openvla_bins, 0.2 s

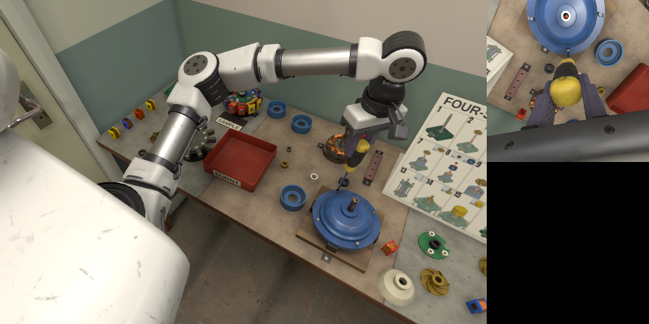R 258 -30 622, -1 64 77, -96 22 -19, 30. Base. Camera 1499, -1 -63 -77

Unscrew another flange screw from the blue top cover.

129 128 128 129 184 196 47 128 128 128
